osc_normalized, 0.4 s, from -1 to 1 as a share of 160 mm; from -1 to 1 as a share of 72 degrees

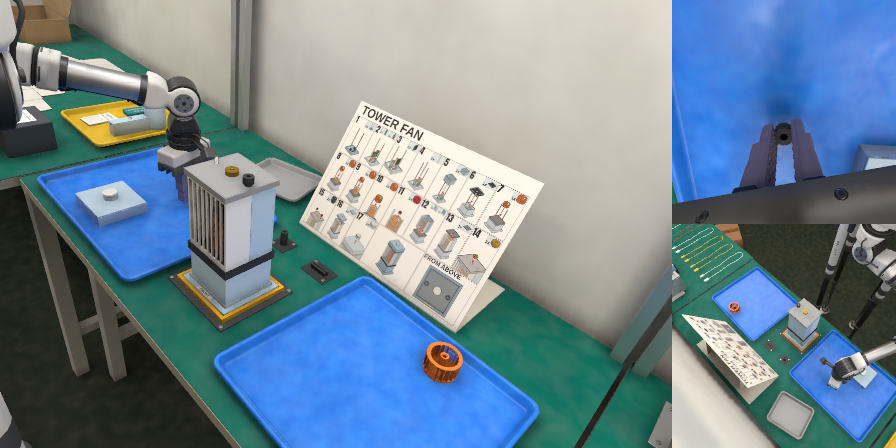R 674 154 32, 1 1 -100, -100 -7 -1, 15. Base. Camera 36 -550 607, 74 38 -56, 52 -84 13

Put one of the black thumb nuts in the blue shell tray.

[-0.001, -0.002, -0.067, 0.000, 0.001, -0.002, 0.48, 0.000, 0.000, 0.000]
